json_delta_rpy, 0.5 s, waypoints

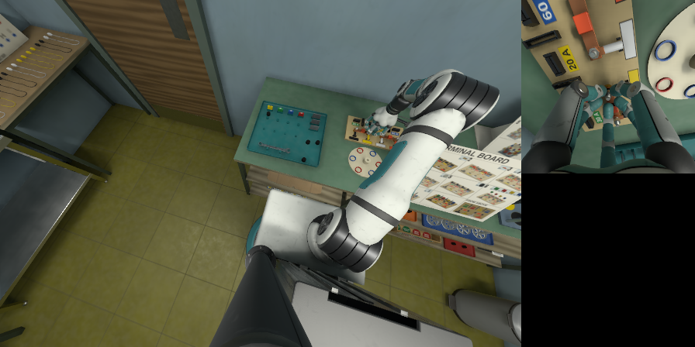R 678 -204 54, 0 0 -100, -34 94 0, 20, tips 0 -18 146, 17 -6 146, 11 14 146, -11 15 146, -17 -6 146. Base. Camera -3 201 818, 35 10 -93, 28 -96 0

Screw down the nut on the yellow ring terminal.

{"arm": {"position": {"x": 0.0, "y": 0.0, "z": -8.0}, "rotation": {"roll": 0.1, "pitch": 0.1, "yaw": 37.0}, "grip": 0.13, "thumb": {"thumb_x": 0.0, "thumb_y": 0.3, "thumb_z": 0.1}, "index": {"index_x": -0.1, "index_y": -0.1, "index_z": 0.0}, "middle": {"middle_x": -0.7, "middle_y": -0.4, "middle_z": 0.2}, "ring": {"ring_x": 0.2, "ring_y": -0.2, "ring_z": -0.6}, "little": {"little_x": 0.1, "little_y": -0.1, "little_z": 0.4}}, "base": {"forward": 0.2, "left": 0.4, "turn_left": 0.0}}
